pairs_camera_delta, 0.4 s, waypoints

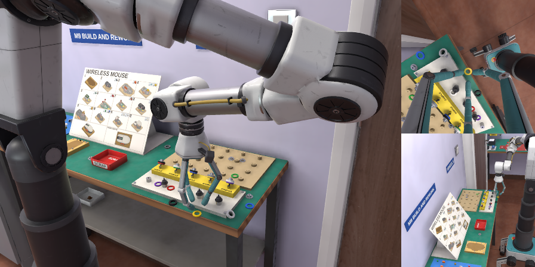R -12 179 848, 5 91 41, -100 4 3, 26, tips 0 -20 199, 17 10 199, -17 10 200. Camera 545, -5 -91 -40

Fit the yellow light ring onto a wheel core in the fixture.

position x=+2 y=+27 z=+11 thumb thumb_x=+0 thumb_y=+0 thumb_z=+0 index index_x=+0 index_y=+0 index_z=+0 middle middle_x=+0 middle_y=+0 middle_z=+0
